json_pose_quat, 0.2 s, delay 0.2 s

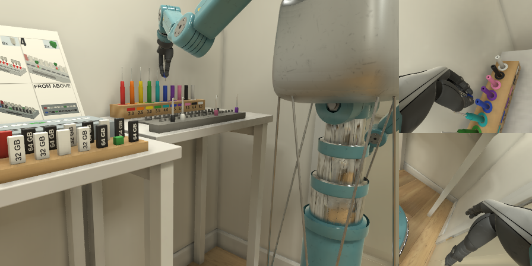R 151 -290 570, 1 0 -100, 100 1 1, 96, tips 15 -12 123, 21 106 124, 4 106 125. L 638 175 955, 2 -1 -100, -96 27 -2, 4, tips 15 -37 124, 24 -56 125, 6 -57 125. Base. Camera -417 802 962, 78 -59 -19, -60 -80 2
{"right": {"position": [0.151, -0.290, 0.570], "rotation": [0.003, 0.704, 0.710, 0.002], "gripper": 0.096, "thumb": [0.015, -0.012, 0.123], "index": [0.021, 0.106, 0.124], "middle": [0.004, 0.106, 0.125]}, "left": {"position": [0.638, 0.175, 0.955], "rotation": [0.006, -0.603, 0.797, -0.011], "gripper": 0.004, "thumb": [0.015, -0.037, 0.124], "index": [0.024, -0.056, 0.125], "middle": [0.006, -0.057, 0.125]}, "base": [0.000, 0.000, 0.000]}

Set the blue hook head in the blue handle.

{"left": {"position": [0.638, 0.175, 0.947], "rotation": [0.009, -0.603, 0.798, -0.011], "gripper": 0.000, "thumb": [0.016, -0.049, 0.120], "index": [0.023, -0.050, 0.123], "middle": [0.006, -0.050, 0.122]}}
